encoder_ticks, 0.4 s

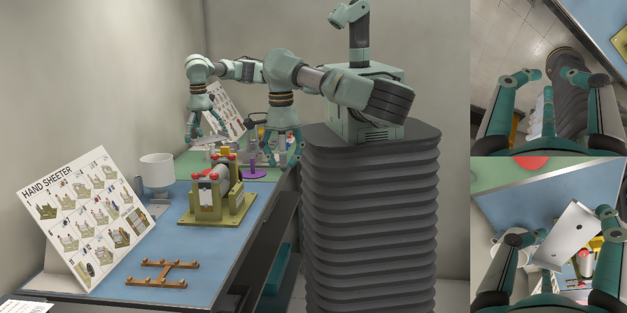R joints 97 44 -84 94 -128 125 70, 523 -256 213, 0 -1 -100, -46 89 -1, 107, tips 0 -12 147, 75 40 145, -78 38 144. L joints 132 74 -109 125 -112 125 -34, 338 363 269, 0 -1 -100, 75 -66 1, 33, tips 0 30 147, 18 -11 147, -18 -11 147. Torso joints 387. Base. Camera 554 1631 669, -7 -96 -28, -99 10 -7
3153,2547,1088,3116,589,3466,2843,107,0,-12,147,75,40,145,-78,38,144,3554,2886,809,3473,773,3475,1665,33,0,30,147,18,-11,147,-18,-11,147,387,0,0,2048

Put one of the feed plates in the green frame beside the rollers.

3183,2518,1058,3180,648,3426,2572,92,0,-12,147,51,38,151,-58,35,150,3555,2887,809,3473,773,3475,1665,32,0,30,147,19,-11,147,-19,-10,147,387,0,0,2048
